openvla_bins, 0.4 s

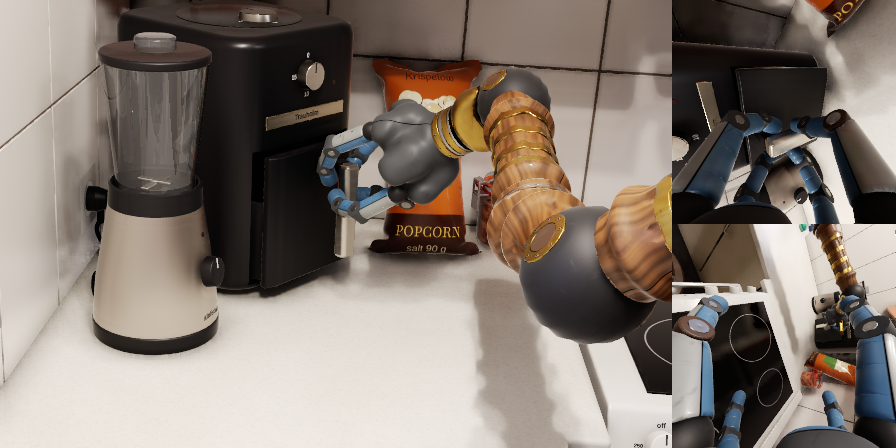R 630 -77 1314, -86 52 2, -34 -59 73, 195, tips 0 -110 179, 109 0 179, 0 109 179, -109 0 179. L 11 -52 1453, -67 29 68, 72 48 50, 29, tips 0 26 177, 21 4 174, -5 -22 174, -23 -6 174. Camera 599, 5 -94 -35

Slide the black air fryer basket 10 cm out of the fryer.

128 128 128 128 128 128 255 128 128 128 128 128 128 128 128 128 128 128 128 154 137 108 128 128 128 18 128 128 127 128 126 128 130 128 128 128 131 128
